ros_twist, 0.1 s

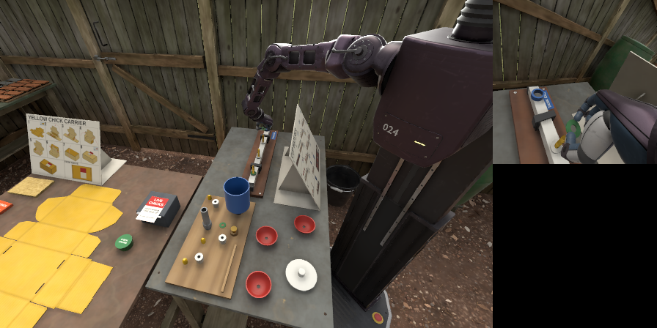R 31 -644 145, -3 -24 -97, -99 15 0, 11, tips 14 22 91, 15 54 92, 6 37 52, -9 35 47, -18 35 42. Base. Camera 603 169 758, -38 -66 -65, -86 52 -3

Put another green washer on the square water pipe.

twist: {linear: {x: 0.004, y: -0.002, z: -0.095}, angular: {x: 0.00, y: 0.00, z: 0.00}}
gripper: {position: 0.000}
thumb: {thumb_x: 0.000, thumb_y: 0.000, thumb_z: 0.000}
index: {index_x: 0.000, index_y: 0.000, index_z: 0.000}
middle: {middle_x: 0.000, middle_y: 0.000, middle_z: 0.000}
ring: {ring_x: 0.000, ring_y: 0.000, ring_z: 0.000}
little: {little_x: 0.000, little_y: 0.000, little_z: 0.000}
cmd_vel: {linear: {x: 0.000, y: 0.000}, angular: {z: 0.00}}
